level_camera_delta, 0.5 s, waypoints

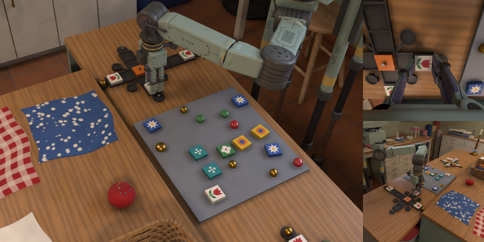R -40 1023 1131, 1 100 0, 51 0 -86, 39. Camera 1054, 4 73 69, 100 -5 0

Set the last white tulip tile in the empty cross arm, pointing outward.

R500501500501500501515
